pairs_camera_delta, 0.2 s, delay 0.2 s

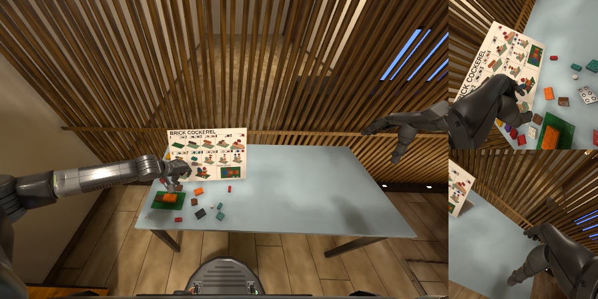R 469 -14 450, 0 70 72, 0 -72 70, 96, tips 15 -12 123, 21 106 124, 4 106 125, -13 107 122, -28 104 102. L -190 136 690, -10 62 78, -69 52 -51, 25, tips 15 -20 124, 15 -75 126, 7 -44 74, -10 -40 66, -21 -39 59. Base. Head 0 46. Camera 758, 0 -70 -72

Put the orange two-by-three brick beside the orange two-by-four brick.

R: position x=+0 y=+0 z=+0 | L: position x=+24 y=+29 z=+44 rotation rx=-1.6 ry=-23.4 rz=-30.4 grip=+1 thumb thumb_x=+0 thumb_y=+0 thumb_z=+0 index index_x=+0 index_y=-1 index_z=-1 middle middle_x=+0 middle_y=+0 middle_z=-1 ring ring_x=+0 ring_y=+0 ring_z=+0 little little_x=+0 little_y=+0 little_z=+1 | base forward=+0 left=+0 turn_left=+0.0 | head pan=-0.1 tilt=+0.0
